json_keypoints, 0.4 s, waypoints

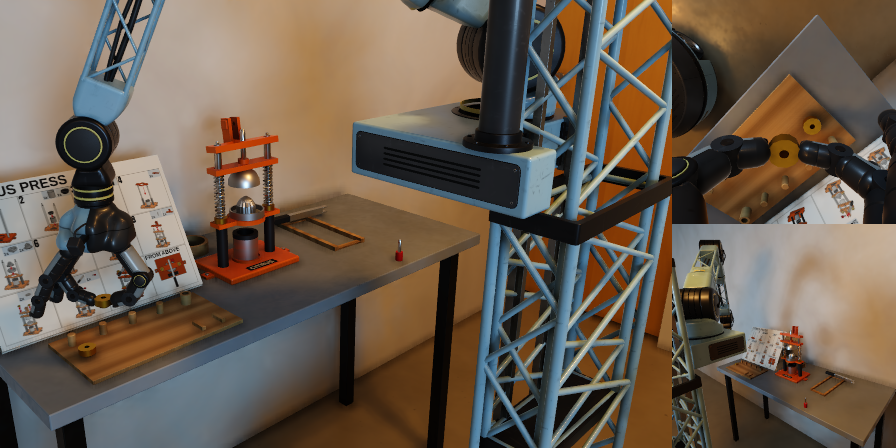R 462 515 121, 1 1 -100, 75 66 2, 23, tips 0 -24 157, 30 99 174, 0 22 160, -30 95 176. Base. Camera -520 963 629, 66 -67 -34, -71 -71 1
{"arm": {"points": [461.0, 513.7, 241.2, 446.1, 500.9, 120.8, 478.7, 529.7, 121.6], "thumb": [0.0, -24.4, 157.3], "index": [30.3, 99.4, 174.4], "middle": [0.0, 22.4, 160.3], "ring": [-30.3, 95.2, 176.2]}, "base": [0.0, 0.0, 0.000]}

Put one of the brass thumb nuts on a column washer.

{"arm": {"points": [499.6, 441.0, 301.2, 490.8, 431.0, 181.1, 509.9, 452.7, 181.4], "thumb": [0.0, -21.7, 156.5], "index": [30.3, 96.0, 176.0], "middle": [0.0, 17.3, 158.3], "ring": [-30.3, 94.4, 176.7]}}
